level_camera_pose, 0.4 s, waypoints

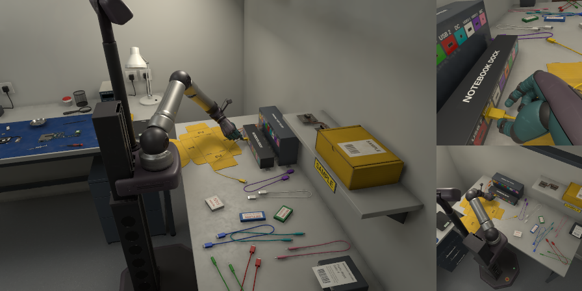R 95 921 1566, 66 75 8, 14 -1 -99, 10, tips 15 29 124, 15 65 126, 7 43 72, -10 40 65, -21 39 58. Base. Camera 1819, -2 53 85, 100 4 0
R524730642566575508514499401010t500500500i500500500m500500500r500500500l500500500 B500500500

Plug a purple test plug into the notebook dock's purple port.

R514724640561579510517500401010m500500501r500500501l500500501
